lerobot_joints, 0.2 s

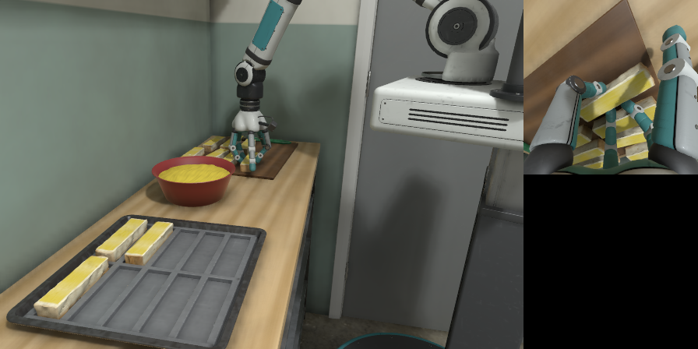R joints 3 48 102 0 30 -24, 585 -28 852, 0 0 -100, 94 35 0, 34, tips 0 -25 146, 101 -33 139, 14 20 146, -15 20 146, -102 -33 138. Torso joints 764. Base. Camera -24 902 1205, 49 -80 -34, -85 -52 2
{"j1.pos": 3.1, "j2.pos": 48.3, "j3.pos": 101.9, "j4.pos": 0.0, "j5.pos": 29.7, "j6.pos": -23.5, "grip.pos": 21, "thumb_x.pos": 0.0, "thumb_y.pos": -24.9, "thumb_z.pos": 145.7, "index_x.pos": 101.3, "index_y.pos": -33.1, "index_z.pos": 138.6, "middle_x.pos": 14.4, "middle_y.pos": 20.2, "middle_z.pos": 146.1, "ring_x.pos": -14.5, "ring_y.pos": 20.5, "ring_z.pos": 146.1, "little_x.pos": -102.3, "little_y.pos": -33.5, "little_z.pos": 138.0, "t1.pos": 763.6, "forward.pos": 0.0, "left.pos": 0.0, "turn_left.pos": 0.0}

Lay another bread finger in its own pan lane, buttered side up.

{"j1.pos": 3.1, "j2.pos": 47.8, "j3.pos": 102.1, "j4.pos": 0.0, "j5.pos": 30.0, "j6.pos": -23.5, "grip.pos": 12, "thumb_x.pos": 0.0, "thumb_y.pos": -22.0, "thumb_z.pos": 144.7, "index_x.pos": 98.4, "index_y.pos": -31.8, "index_z.pos": 140.0, "middle_x.pos": 12.6, "middle_y.pos": 18.4, "middle_z.pos": 145.2, "ring_x.pos": -13.0, "ring_y.pos": 18.3, "ring_z.pos": 144.9, "little_x.pos": -99.8, "little_y.pos": -32.6, "little_z.pos": 139.4, "t1.pos": 763.7, "forward.pos": -0.1, "left.pos": 0.2, "turn_left.pos": 0.0}
